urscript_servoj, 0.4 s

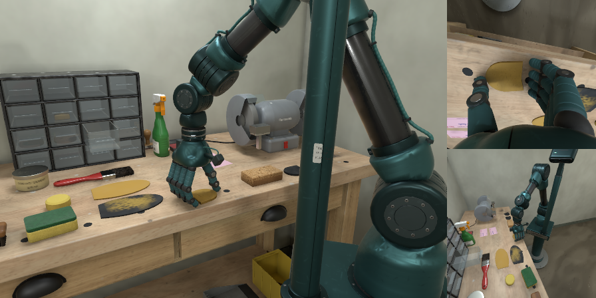R joints -76 22 117 -2 40 -69, 123 465 19, -2 2 -100, -84 55 3, 80, tips 0 -77 144, 35 21 147, 12 21 147, -12 21 147, -35 21 147. Camera -588 191 379, 92 25 -30, 26 -96 0
servoj([-1.3338, 0.3893, 2.0439, -0.0326, 0.6967, -1.2084])
rq_move(94)
set_thumb([0.000, -0.077, 0.144])
set_index([0.035, 0.021, 0.147])
set_middle([0.012, 0.021, 0.147])
set_ring([-0.012, 0.021, 0.147])
set_little([-0.035, 0.021, 0.147])

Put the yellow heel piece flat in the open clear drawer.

servoj([-1.3282, 0.3912, 2.0506, -0.0341, 0.6880, -1.2132])
rq_move(114)
set_thumb([0.000, -0.076, 0.145])
set_index([0.035, 0.012, 0.147])
set_middle([0.012, 0.011, 0.147])
set_ring([-0.012, 0.011, 0.147])
set_little([-0.035, 0.011, 0.147])
